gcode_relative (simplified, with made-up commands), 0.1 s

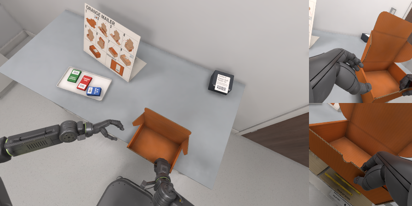R 438 -39 48, -5 27 -96, 99 15 -1, 0, tips 13 34 103, 18 44 106, 2 42 104, -11 40 102, -22 39 91. L 472 178 153, -2 -85 -53, -100 3 0, 39, tips 13 -13 104, 18 -66 105, 3 -65 105, -10 -66 103, -23 -68 92. Base. Camera 418 -20 851, 35 16 -92, 47 -88 2

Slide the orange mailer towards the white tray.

T1 G91 G1 X-0.1 Y-1.2 Z0.0 A0.2 B-0.1 C0.0 S0.5
T1 M100 (index) -0.5 -1.0 -1.0
T1 M100 (ring) 1.1 -1.2 0.0
T2 G91 G1 X-0.1 Y-1.4 Z0.3 A0.2 B-0.1 C0.0 S39.5
M100 (base) 7.4 9.4 0.0
